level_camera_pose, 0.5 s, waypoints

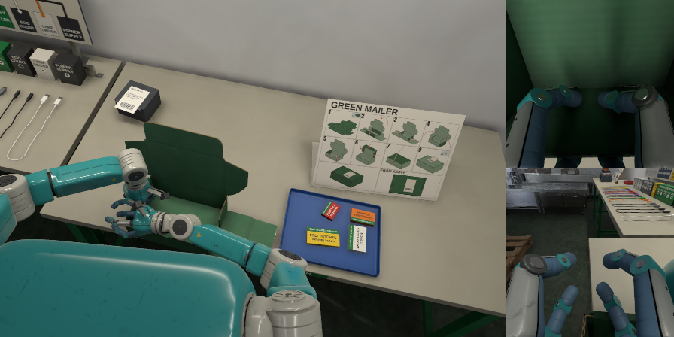R -320 1021 531, -95 22 23, 32 67 66, 34, tips 0 -28 123, 27 0 123, 0 19 122, -27 0 123. L -276 1096 617, -6 100 3, 45 5 -89, 14, tips 0 21 118, 20 0 119, 0 -6 128, -7 0 128. Base. Camera 1983, 5 82 57, 100 -6 0
R420755383405522523532567566034t500500500i500500500m500500500r500500500 L431774404494600503545505411014t500500500i500500500m500500500r500500500 B500500500

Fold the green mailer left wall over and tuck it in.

R420758382405523522532570564061t500499500i501500500m500527502r499500500 L431773404499600501545501411056t500517504i514500502m500470492r476500495
